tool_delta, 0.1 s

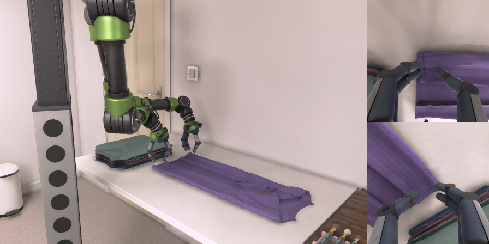R -109 533 1386, 0 100 0, -98 0 -18, 31, tips 0 -24 145, 12 24 147, -12 24 146. L 45 534 1534, 0 100 0, 70 0 -71, 31, tips 0 25 146, 12 -23 147, -12 -24 147. Base. Camera 590, 0 25 97, 100 -1 0

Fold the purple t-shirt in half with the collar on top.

R500500502t500500500i500500500m500500500 L500500501500500500501t500501500i500500500m500500500 B500500500
